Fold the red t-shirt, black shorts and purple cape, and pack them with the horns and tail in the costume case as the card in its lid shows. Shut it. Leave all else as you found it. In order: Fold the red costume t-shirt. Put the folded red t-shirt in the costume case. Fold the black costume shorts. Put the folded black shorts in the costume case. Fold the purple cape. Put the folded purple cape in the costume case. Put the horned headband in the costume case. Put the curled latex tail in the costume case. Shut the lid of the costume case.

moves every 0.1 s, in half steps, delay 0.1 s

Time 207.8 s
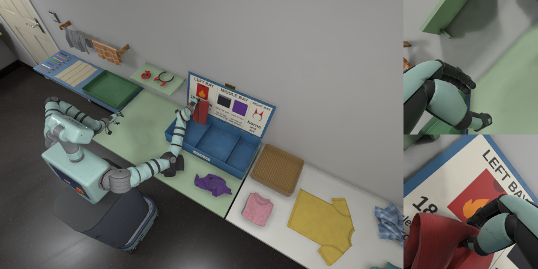C556 R498788508534575557539433564003t506533603i517547605m504551606e456791399 L356821498526586543456550426043t513489604i518433605m504432605e271763484

hold
hold
hold
hold
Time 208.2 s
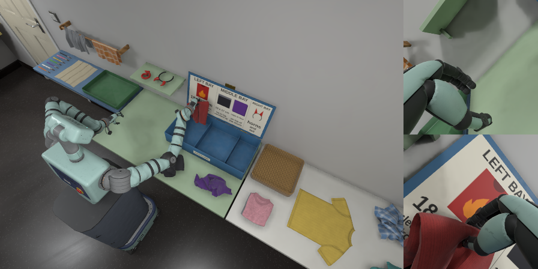C556 R498788508534575557539433564003t506533603i517547605m504551606e456791399 L356821498526586543456550426043t513489604i518433605m504432605e271763484

hold
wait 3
R498504498
R498512498
R498518496
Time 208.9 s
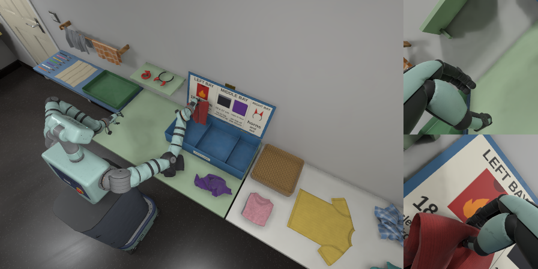C556 R498789508534575557539434564003t506533603i517547605m504551606e456791399 L356821498526586543456550426043t513489604i518433605m504432605e271763484

R497520492
R493516487
R491512483
R488508479
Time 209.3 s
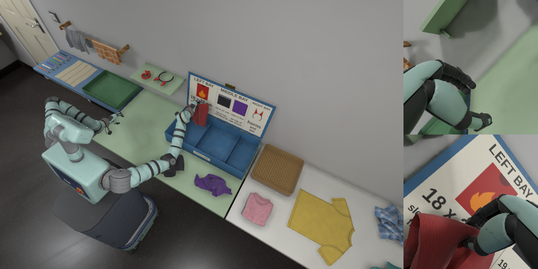C556 R497793507534575557539433564003t506533603i517547605m504551606e455794398 L356821498526586543456550426043t513489604i518433605m504432605e271763484

R486506475
R484506473
R482506471
R484506471
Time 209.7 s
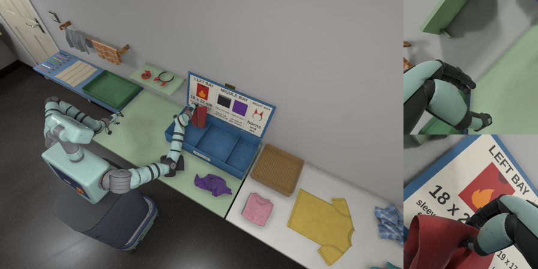C556 R494796503534575557539433564003t506533603i517547605m504551606e455799393 L356821498526586543456550426043t513489604i518433605m504432605e271763484

R486506475
R486508477
R486510477
R486512477
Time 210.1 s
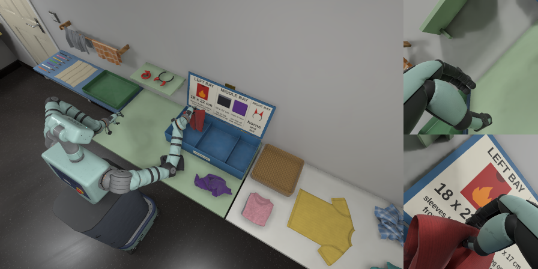C556 R491798497534575557539433564003t506533603i517547605m504551606e454805388 L356821498526586543456550426043t513489604i518433605m504432605e271763484

R488512477498498500500
R488512479498500502500
R488514479498500502500
R488514479496500502500
